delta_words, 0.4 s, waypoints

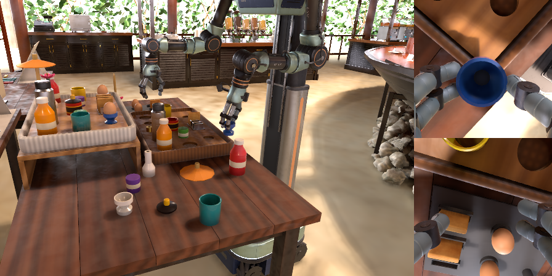R -261 371 1510, 0 100 -1, -76 0 -65, 68, tips 0 -43 145, 12 42 147, -12 42 146. L 95 371 1093, -17 98 10, 50 0 87, 42, tips 0 30 145, 12 -30 147, -12 -29 147. Base. Camera 1259, 1 37 93, 100 -3 0

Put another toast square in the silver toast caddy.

R right 1 away 1 tipaway 0 open 1t500500500i500500500m500500500 L right 1 up 1 away 1 tipaway 0 close 14t500493498i500506499m500505499 B505449416
